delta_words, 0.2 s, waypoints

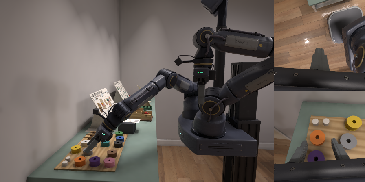R -220 359 791, -68 73 -7, -11 0 99, 56. L 236 122 657, 0 100 0, 43 0 90, 0. Base. Camera 444, 0 13 99, 100 0 0

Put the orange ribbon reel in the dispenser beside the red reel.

R left 6 down 1 near 8 ccw 1 tipleft 1 L right 0 open 1 B500500500
